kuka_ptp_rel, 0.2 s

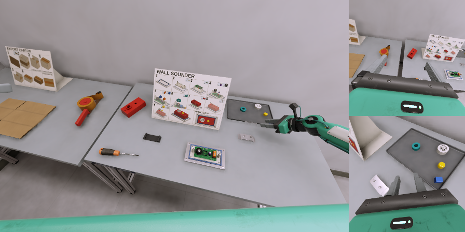R joints 29 76 -53 84 -56 29 -61, 600 -533 66, 61 41 -68, 56 -83 0, 39. L joints 10 55 45 133 -98 95 7, 442 455 474, 83 -25 -50, -30 -95 -2, 110. Torso joints 747. Base. Head -2 49. Camera 131 -4 685, 66 -3 -75, -4 -100 0

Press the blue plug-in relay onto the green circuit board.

R: PTP_REL {A1 0.29, A2 -2.68, A3 2.05, A4 -7.51, A5 2.46, A6 1.60, A7 -2.56}
